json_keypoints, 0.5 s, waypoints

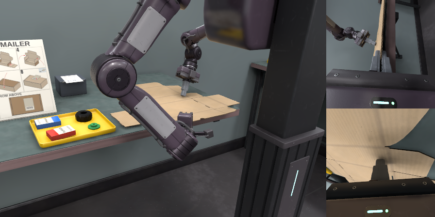R 521 -111 18, -32 42 -85, -13 -91 -40, 0. L 261 39 13, 71 -70 -8, -12 0 -99, 3. Base. Camera -514 631 447, 79 -48 -37, -50 -86 4
{"right": {"points": [559.1, -161.1, 119.5, 522.2, -101.4, 21.6, 519.7, -119.6, 13.6]}, "left": {"points": [175.8, 122.6, 23.5, 259.8, 38.8, 2.2, 262.5, 38.9, 24.7]}, "base": [0.0, 0.0, 0.000]}

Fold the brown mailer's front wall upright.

{"right": {"points": [557.9, -160.7, 114.9, 520.9, -101.5, 16.7, 518.4, -119.7, 8.8]}, "left": {"points": [195.4, 121.9, 92.7, 267.3, 38.0, 44.9, 276.5, 38.0, 62.7]}}
